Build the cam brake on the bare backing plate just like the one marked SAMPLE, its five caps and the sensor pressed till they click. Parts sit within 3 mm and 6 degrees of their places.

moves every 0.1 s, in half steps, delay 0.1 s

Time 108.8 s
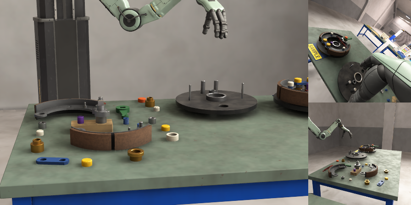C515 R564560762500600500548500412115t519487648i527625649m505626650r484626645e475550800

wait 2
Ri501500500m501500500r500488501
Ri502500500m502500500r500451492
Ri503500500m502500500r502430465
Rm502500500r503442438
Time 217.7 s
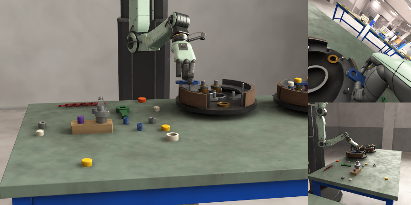C515 R535602706500600496510496401016t523532629i523580631m508554576r487552567e483576804

R558488592501496498500
R556490591501494498500
R555492590503494500500
R553494586
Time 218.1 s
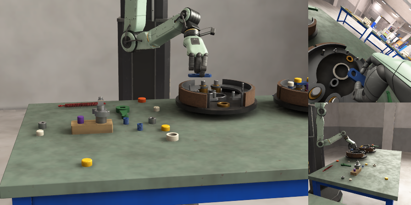C515 R547600726501600495513495401016t523532629i523580631m508554576r487552567e477575808

R551506579504496498500
R545522570504494498500
R527532543503496500500
R511532516
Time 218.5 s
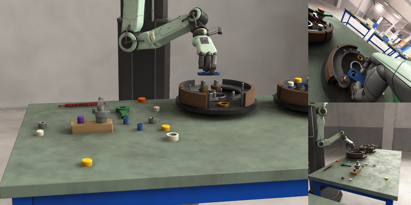C515 R558602742501600496516496401016t523532629i523580631m508554576r487552567e474575806

R502522504
hold
R500500500
hold
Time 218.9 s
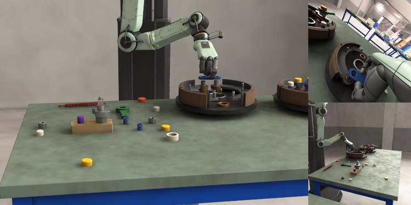C515 R558606743501600497516497401016t523532629i523580631m508554576r487552567e473575806

hold
R501502498504500501500
R501504498507500500500
R500506500
R500510500
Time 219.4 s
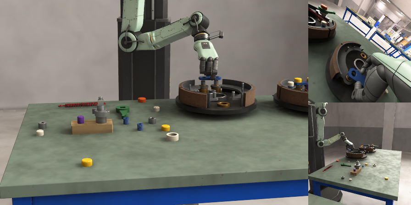C515 R558607743501600500516500401016t523532629i523580631m508554576r487552567e474575806

R500510500
R500510500
R500510500
R500512500
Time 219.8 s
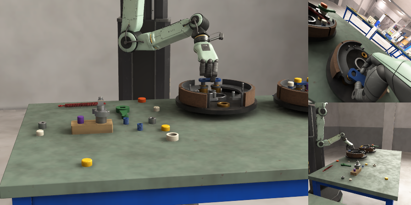C515 R558609743501600500516500401016t523532629i523580631m508554576r487552567e473575806

R500510500
R500510500
R500508500
R500508500
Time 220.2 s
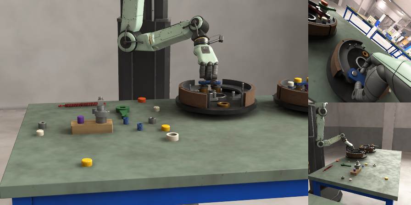C515 R558612743501600500516500401016t523532629i523580631m508554576r487552567e473575807

hold
hold
hold
Rt500505498i501494498
Rt500501500i500499500
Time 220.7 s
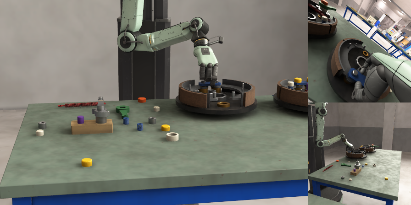C515 R558613743501600500516500401016t523532629i523580631m508554576r487552567e472575807

Rt500499500i500501500
R500498500
Rt500499500i500501500
Rt500498500i500501500
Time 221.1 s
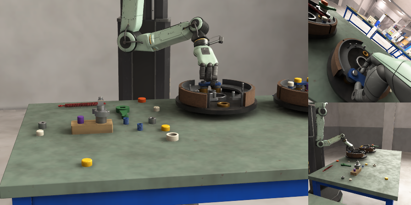C515 R558612743501600500516500401018t523531629i523581631m508554576r487552567e472575807

Rt500494501i499505499m500500501r500500501
Rt500493499i499506499m500499506r500498505
Rt500497499m500498509r500499506
Ri500501500m500498509r500499506
R500492500m499500507r500499506
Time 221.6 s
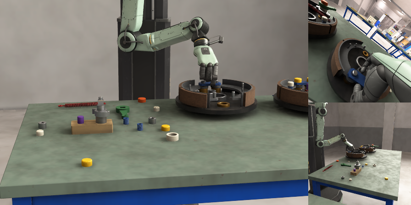C515 R558612743501600500516500401027t522524628i522587631m508553582r487550572e473575807

R500470500r500498505
R496450489r500498504
R484436465m500500501
R472442441500498500500
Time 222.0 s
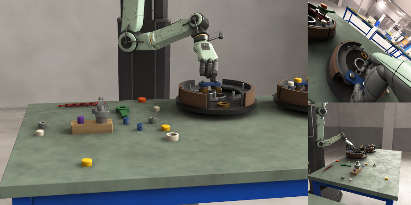C515 R558606742501600500516500401026t522525628i522587631m508553588r487548578e474575806

R463470424m500500501r500500501
R458498413
R455510408
R452514405497498500500
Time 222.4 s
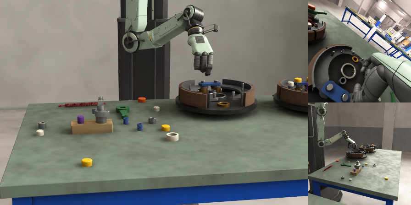C515 R550599726501600501517501401026t522525628i522587631m508553589r487548580e479576806

R445516408
R434516412
R422518421497500500500
R412518430
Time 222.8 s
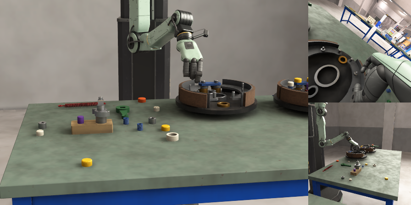C515 R537602706501600501518501402026t522525628i522587631m508553590r487548580e484576803

R403518439496498502500
R398518445
R395518450
R390518459497500500500
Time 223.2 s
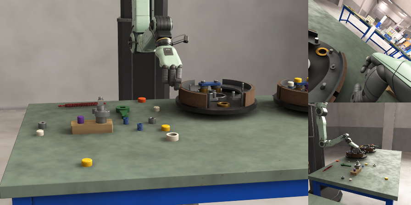C515 R516606692501600500520500402026t522525628i522587631m508553590r487548580e485576800

R386520471
R383520491499500502500
R384518507499498502500
R384518520
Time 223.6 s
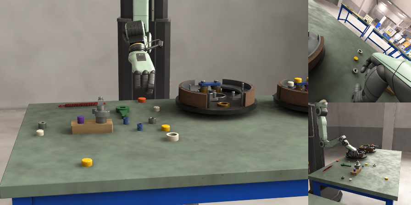C515 R491610686502600499520499402026t522525628i522587631m508553590r487548580e485576798

R385518523
R387518529499500502500
R390518539500498503500
R396518554500498503500
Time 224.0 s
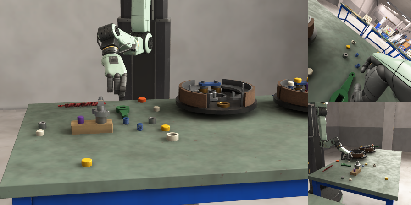C515 R466614692502600498521497402026t522525628i522587631m508553590r487548580e484576799

R403518567
R410518575
R414518580502498501500
R419520577
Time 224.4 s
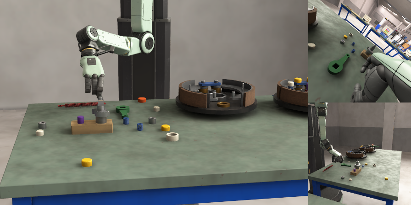C515 R444617706502600497522496403026t522525628i522587631m508553590r487548580e485576801

R429522567
R446524552
R467526533503500502500
R488522516
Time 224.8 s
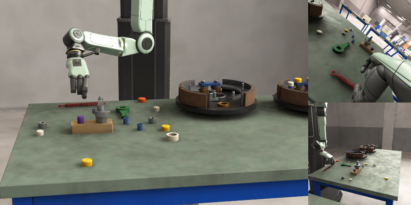C515 R428622721502600496523496403026t522525628i522587631m508553590r487548580e485576801

R498510506
hold
R500500500
hold
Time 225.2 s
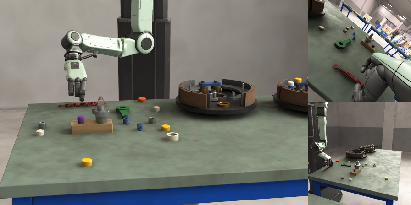C515 R426625723501600497523497403026t522525628i522587631m508553590r487548580e485576801

R501506498t500503501i501497500
R501516498t500505501i501495500
R503524500498500499500i501495500
R503526500t500503500i500496500
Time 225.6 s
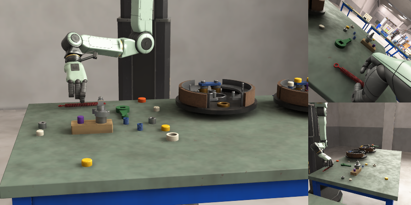C515 R426627723501600497523497403020t522529629i523583631m508553590r487548580e485576801

R500524500t500502500
R500518500t500502500
R500512500t500499499i500498499
Rt500502498i501495498m500500498r500501498
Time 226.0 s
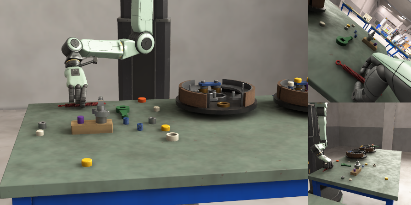C515 R427632723502600497523496403016t523532629i523580631m508553590r487548580e485576801

Rt500505498i501493497m500500496r500500496
Ri501494498
Rt499499502i499504502m500500502r500500502
Rt500499502i500501503
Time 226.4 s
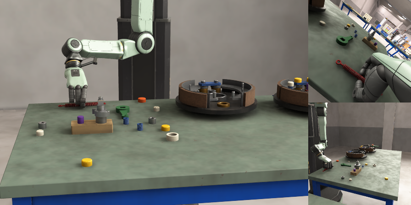C515 R427632723502600497523496403009t523536627i524574628m508553586r487548576e485576801

Rt500502501i500498502
Rt500503501
R500504500t500504500i500495500
Rt500504500i501495500
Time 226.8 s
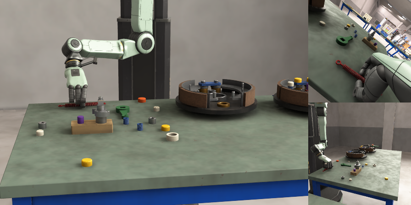C515 R427632723501600497523496403007t522537628i524573630m508553589r487549580e485576801

hold
Rt500499500i500499500
Rt500503498i500496498m500500498r500500498
R502506501t501507496i501492495m500500496r500500496
R502504501t501510496i502491495
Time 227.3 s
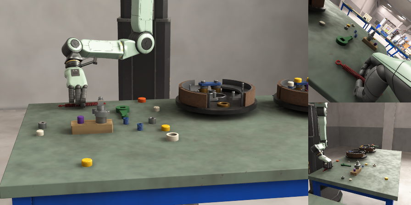C515 R427632723501600497523496403004t522539628i524570630m508553589r487549579e485576801

Rt501510496i502490496m500500496r500500496
Rm500500496r500500497
R500504500m500500496r500500497
Ri501490496m500500496r500501497
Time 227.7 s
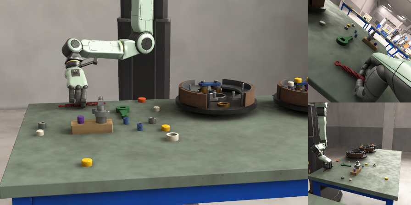C515 R427632723501600497523496403002t522540627i525569629m508553583r487549574e485576801

R500504500
Rm500500497r500501497
Rt502510496m500500497r500501497
hold
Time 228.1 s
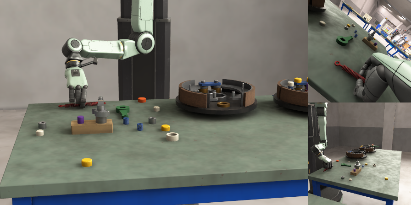C515 R427632723502600496523496403002t522540627i525569630m508553579r487550571e485576801

Rm500501498r500501498
hold
hold
R500478500
R501450498
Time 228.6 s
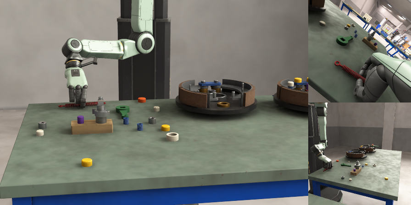C515 R427632723502600496523496403002t522540627i525569630m508554576r487551568e485576801

R509420494
R524402485
R555416464500500500500
R585444444500502500500
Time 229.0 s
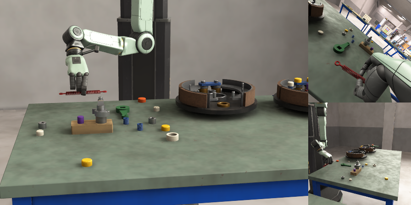C515 R429616721501600496523496403002t522540628i524569630m508554576r487551568e485576801

R597472438
R597486438498502499500
R597494446
R601496454498502499500
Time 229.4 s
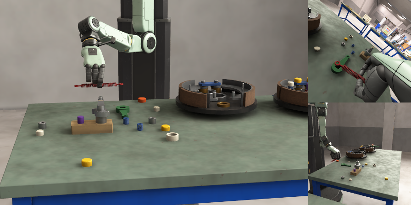C515 R449608708500600497522497402002t522540628i524569630m508554576r487551567e487576804

R603496458
R604496463497502498500
R604496469
R605496474498502496500
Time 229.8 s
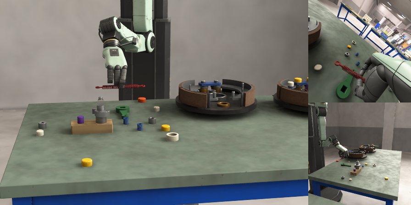C515 R471607699500600497520497402002t522540628i524569630m508554576r487551567e487576807

R608496477
R609496482498502499500
R611496489
R612494495
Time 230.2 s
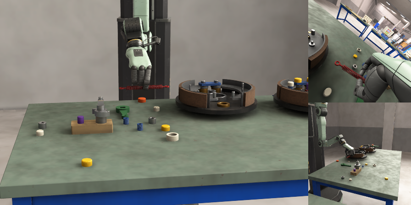C515 R494607694500600497518497402002t522540628i524569630m508554576r487551567e485576806

R614494499500502497500
R615496505
R616496510
R618496517500502497500
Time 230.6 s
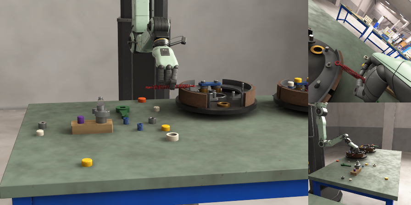C515 R519606693500600497517497401002t522540628i524569630m508554576r487551567e485576802

R619496525
R620494531
R616498533
R605502530500502497500
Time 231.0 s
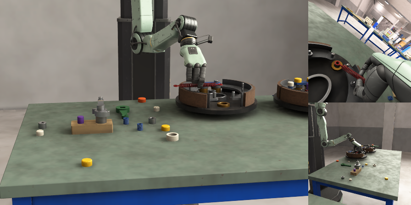C515 R545605698501600497516497401002t522540628i524569630m508554576r487551567e489576796

R585510524
R549520515
R520522507
R505512504
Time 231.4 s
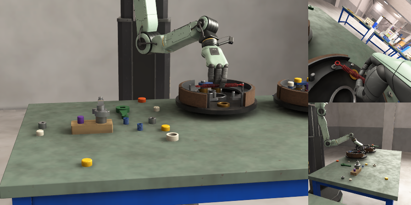C515 R564607703501600496514496401002t522540628i524569630m508554576r487551567e495575792

R500502500
hold
Rt502510497i502490494r500501500
hold
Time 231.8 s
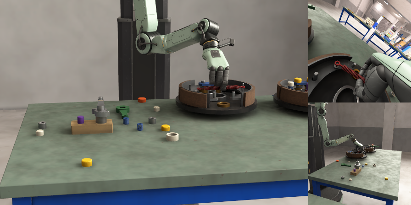C515 R564609703502600497515496401002t522540628i524569630m508554576r487551567e495575792

R496498499500502500500
R496500499
R497506500500502497500
R500510500
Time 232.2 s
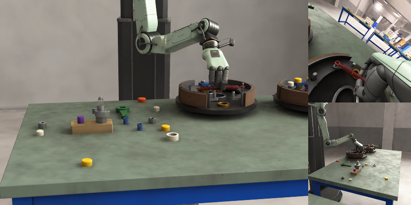C515 R564609703502600496514496401002t522540628i524569630m508554576r487552567e494575792

R500510500500500500500
R500510500
R500510500
R500510500
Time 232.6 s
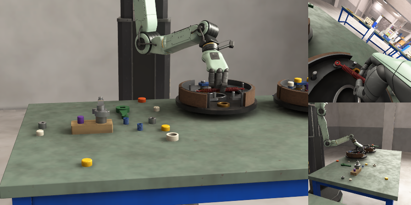C515 R564611703503600496513496401002t522540628i524569630m508554576r487552567e494575792

R499510502
R499508502
R500504500
hold
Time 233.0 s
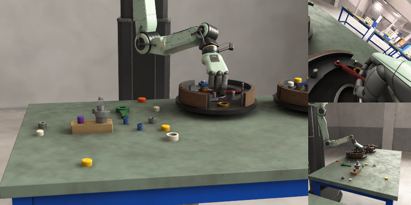C515 R564613703503600496513496401002t523540628i524569630m508554576r486552567e493575793

hold
Rt501506498i501494497
Rt500501500i500499500
R500500500t500499500i500501500
R500496500
R500476500t500499500
R500452500i500500499
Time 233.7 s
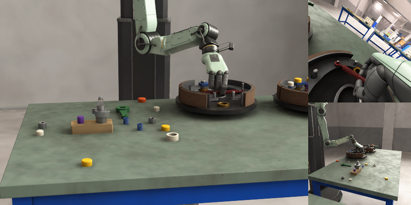C515 R564612703502600497513496401005t522538629i524571631m508554576r486552567e494575793

R500444500t500496500i499504500m500500501r500499501
R500452500t500495500i499508500m500499506r500498506
R500472500t500497500m500500507r500497508
R500490500m500500507r500498508
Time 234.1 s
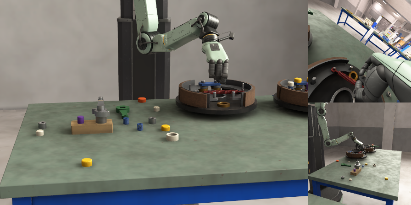C515 R564602703503600496513496401011t522534628i524576630m508553580r487550571e495575791

Rm500500507r500499506
Rm500499506
Ri500500501r500500502
Rt500497505i500504506m500500506
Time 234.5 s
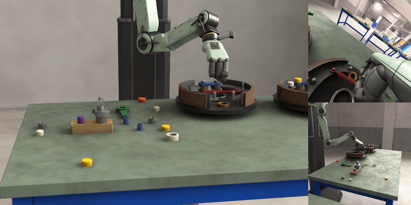C515 R564601703503600496513496401012t522534628i523578630m508552588r487549579e496575791

Rt500485516i497519517m499506527
Rt501468520i501536519m498533552
Rt499462513i504539510m499560551
Rt499469503i507524501m500563530r500500501
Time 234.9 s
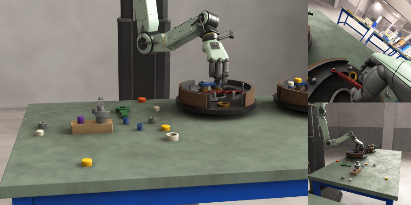C515 R564601703503600496513496401060t523510648i522609651m505570633r487549579e496575791

Rt497484498i507510498m503540508
Rm502518500
hold
hold
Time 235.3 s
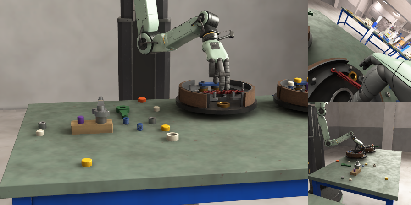C515 R564601703503600496513496401115t520488647i530625649m508624650r487549580e496575790

R492482494t500506501i500496501m500498500
R481466485t500510501i500493501m500494500
R455474463502500501500t500512501i500490500m500491500
R425494443t500511500i500490500m500490500
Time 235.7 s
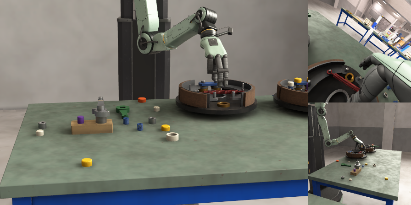C515 R561597701503600496513496401106t520495648i530619650m508621650r487549580e496575790

R408510430t500510500i500490500m500490500
R401518425502500501500t500510500i500490500m500489500
R401522425t500511500i500490500m500489500
R401522425499500502500t500511500i500490500m500489500
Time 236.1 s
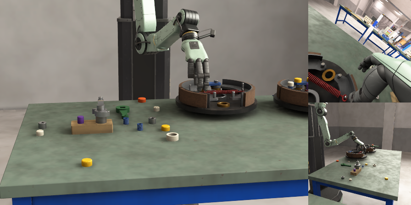C515 R540599685502600499514498401079t520509649i530606650m508607650r487549580e493575787

R401522425t500511500i500490500m500490500
R401522425500500503500t500510500i500489500m500489500
R400524426t500509500i500489500m500489500
R401522425t500508500i500489500m500489500
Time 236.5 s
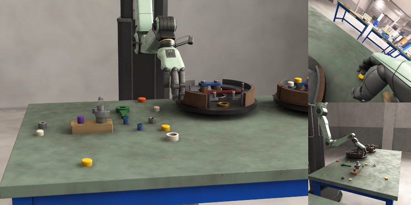C515 R518604669501600500514499401052t520522649i530592650m508593650r487549580e490574780

R401522425499500502500t500507500i500495500m500490500
R405526427500500503500t500502500i500495500m500495500
R419534438t500502500m500497500
R436540451r500500499
